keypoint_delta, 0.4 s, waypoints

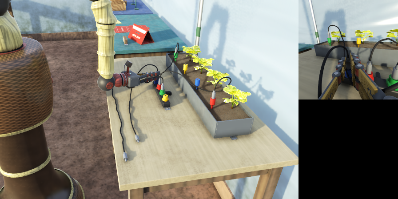R 40 591 1282, 84 10 54, 54 0 -84, 12. Base. Camera 670, 1 50 87, 100 -2 0

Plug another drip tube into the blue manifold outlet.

R499499500492501512508501488 B500500500
